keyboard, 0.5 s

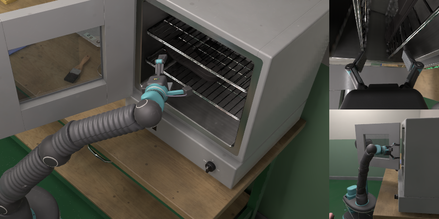R 68 1032 1162, 23 15 96, 24 95 -21, 91. Camera 2202, 4 72 69, 100 -6 0

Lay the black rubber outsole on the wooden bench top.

> d22 f1 w1 k8 e4 l17 z3
